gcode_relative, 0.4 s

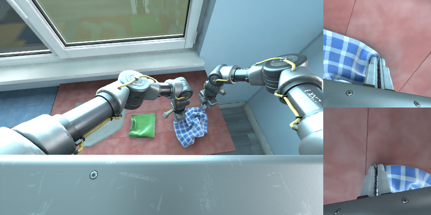R 530 -273 796, -3 -1 -100, -90 -43 4, 5. L 447 -92 796, -3 -1 -100, 94 33 -3, 3. Base. Head 0 61. Camera 116 0 1548, 48 0 -88, 0 -100 0

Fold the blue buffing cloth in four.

T1 G91 G1 X-6.2 Y-2.4 Z27.8 A0.8 B-1.8 C-0.2 S0.0
T2 G91 G1 X-6.1 Y-2.6 Z27.8 A0.3 B-1.0 C0.0 S0.4
